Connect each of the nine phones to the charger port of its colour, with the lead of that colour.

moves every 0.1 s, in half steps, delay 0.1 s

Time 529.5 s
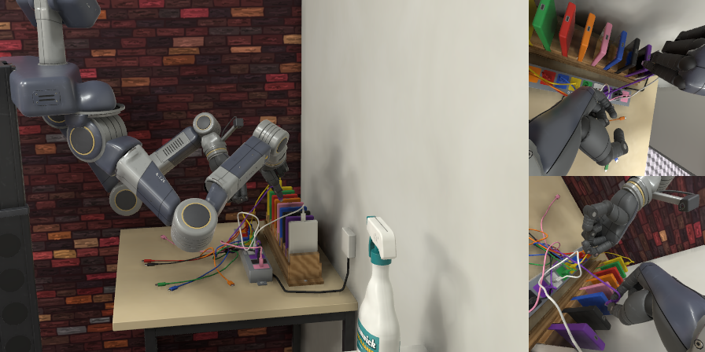C515 R508627694534591524469487594000t515538624i516554626m506545563r490543556l478542551e461618604 L476632696493539408438426473010t517471606i517435608m506457574r490459566l478461559e401639727

R533498478486526507500 L519506433471474542500
R532502484489522504500e516474499 L518506440470474543500
R528506491492516503500 L516508443470474543500
R527508495495512502500 L515508450470474543500
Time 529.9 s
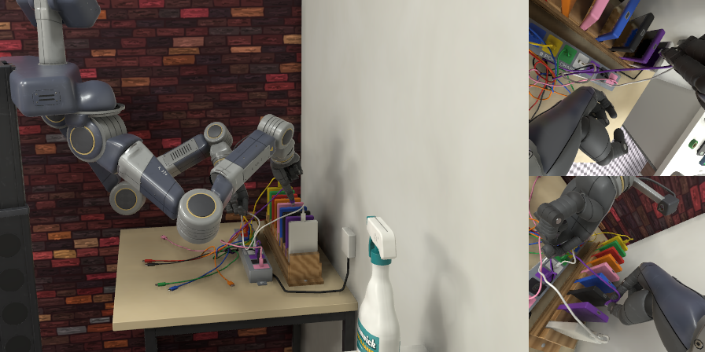C515 R516627689533594509488495599000t515538624i516555626m506545563r490543556l478542551e464613603 L481632682503516401470406484010t517471606i517435608m506457574r490459566l478461559e403637720

R518510500497506501500 L513506460469476545500
R509510500497504501500 L508506469472478544500
R500510500 L505504480476482535500
R497510501 L501502489483488525500
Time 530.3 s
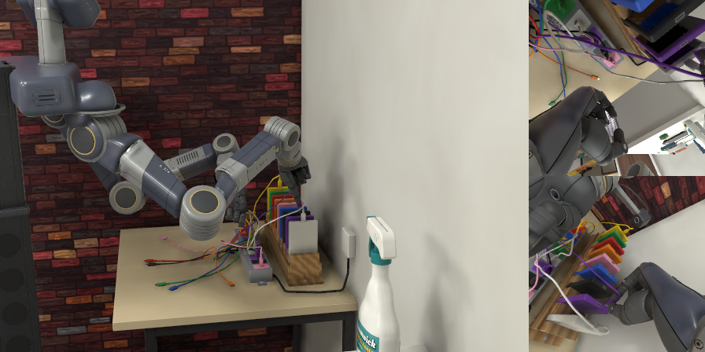C515 R520630688532595505493497600000t515538624i516555626m506545563r490543556l478542551e465612604 L485633673517499402504400502010t517471606i517435608m506457574r490459566l478461559e404636715

L497500496491494514500
hold
hold
hold
